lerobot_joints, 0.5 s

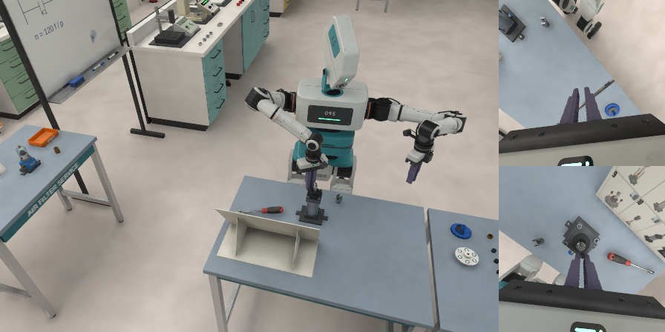R joints 123 17 -122 107 -63 63 48, 397 -55 164, 0 0 -100, 45 -89 0, 9. L joints 99 76 -76 114 -79 109 -89, 374 370 257, 1 0 -100, -78 63 -1, 14. Torso joints 370. Base. Camera 1636 -54 1348, -74 -17 -65, -20 98 -3
{"right_j1.pos": 123.1, "right_j2.pos": 16.5, "right_j3.pos": -122.0, "right_j4.pos": 107.2, "right_j5.pos": -62.9, "right_j6.pos": 63.0, "right_j7.pos": 48.3, "right_grip.pos": 7, "left_j1.pos": 98.6, "left_j2.pos": 75.6, "left_j3.pos": -76.2, "left_j4.pos": 113.6, "left_j5.pos": -79.1, "left_j6.pos": 109.0, "left_j7.pos": -88.7, "left_grip.pos": 11, "t1.pos": 369.8, "forward.pos": 0.0, "left.pos": 0.0, "turn_left.pos": 0.0}

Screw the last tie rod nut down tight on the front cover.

{"right_j1.pos": 126.4, "right_j2.pos": 13.8, "right_j3.pos": -125.7, "right_j4.pos": 106.9, "right_j5.pos": -58.7, "right_j6.pos": 59.5, "right_j7.pos": 73.1, "right_grip.pos": 0, "left_j1.pos": 98.6, "left_j2.pos": 75.6, "left_j3.pos": -76.2, "left_j4.pos": 113.6, "left_j5.pos": -79.1, "left_j6.pos": 109.0, "left_j7.pos": -88.7, "left_grip.pos": 11, "t1.pos": 369.5, "forward.pos": 0.0, "left.pos": 0.0, "turn_left.pos": 0.0}
